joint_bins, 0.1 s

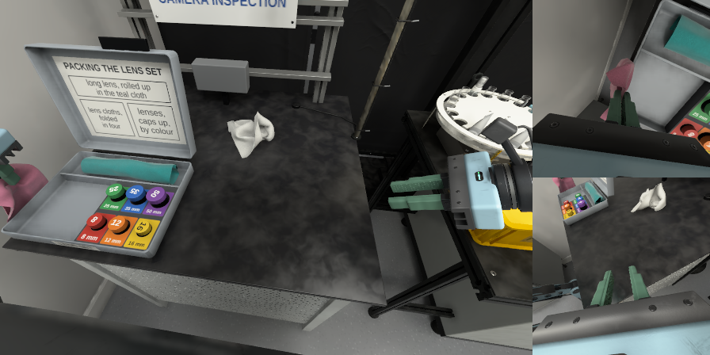R joints 115 73 -89 124 113 -41 -34, 464 -189 142, 24 75 -62, 95 -30 0, 28. L joints 139 86 -107 99 81 -96 21, 422 584 109, -3 19 -98, 16 -97 -19, 3. Torso joints 364. Base. Head 8 50. Camera 206 11 460, 64 9 -77, 14 -99 0

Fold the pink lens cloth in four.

128 128 128 128 128 128 128 66 126 128 128 135 125 128 134 0 128 128 128 128 128 128
